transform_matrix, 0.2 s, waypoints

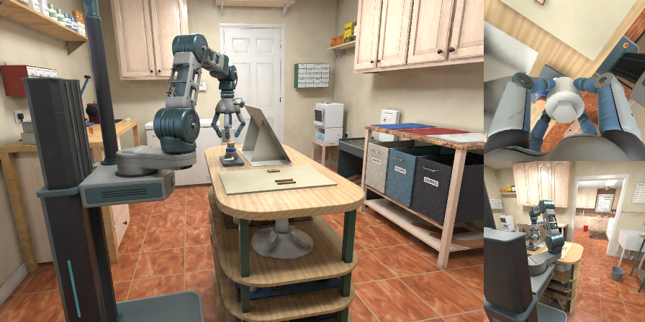R 422 239 157, -1 -1 -100, -96 27 0, 52, tips 0 -35 156, 35 0 157, 0 36 157, -36 0 157. Base. Camera 216 -1033 356, 20 95 -25, 98 -21 -2
matrix: -0.268 -0.963 -0.007 0.422 -0.963 0.268 -0.010 0.239 0.012 0.004 -1.000 0.157; gripper: 0.052; thumb: 0.000 -0.035 0.156; index: 0.035 0.000 0.157; middle: 0.000 0.036 0.157; ring: -0.036 0.000 0.157
base: 0.000 0.000 0.000

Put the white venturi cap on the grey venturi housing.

matrix: -0.141 -0.990 0.001 0.438 -0.990 0.141 -0.005 0.296 0.004 -0.001 -1.000 0.159; gripper: 0.037; thumb: 0.000 -0.006 0.142; index: -0.009 0.000 0.130; middle: 0.000 -0.009 0.130; ring: 0.009 0.000 0.130
